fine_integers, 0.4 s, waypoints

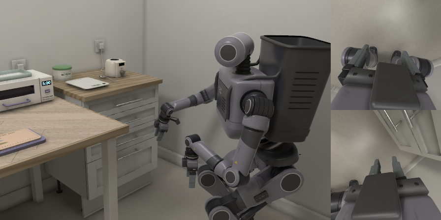R 431 -390 497, 24 -25 -94, 24 -92 31, 35. L 278 43 455, 0 0 -100, 0 -100 0, 94. Camera 484 1511 1324, -5 -94 -33, -100 4 2
43104,-39034,49731,28111,3981,2913,3538,27816,4326,45483,31403,1,21,9400

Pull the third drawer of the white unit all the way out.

48908,-37229,50804,23688,7525,5569,3538,27857,12258,45458,31414,3,0,9400
